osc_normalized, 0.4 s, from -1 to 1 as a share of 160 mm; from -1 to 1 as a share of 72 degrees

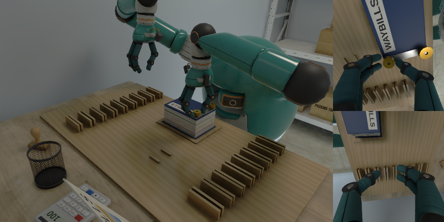R 395 -199 205, 10 0 -99, 99 1 10, 35, tips 0 -27 146, 12 26 146, -12 25 146. L 368 35 114, 1 0 -100, -94 34 -1, 30, tips 0 24 145, 12 -23 146, -12 -23 146. Base. Camera 963 488 512, -62 -62 -48, -71 70 2

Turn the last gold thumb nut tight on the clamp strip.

[0.000, 0.000, 0.000, 0.000, 0.000, 0.000, 0.43, 0.000, 0.000, 0.000, 0.000, 0.000, 0.000, 0.000, 0.000, 0.000, 0.000, 0.000, 0.000, -0.005, -0.002, 0.653, 0.52, 0.000, 0.000, 0.000, 0.000, 0.008, -0.003, 0.000, 0.000, 0.000, 0.000, 0.000, 0.000]
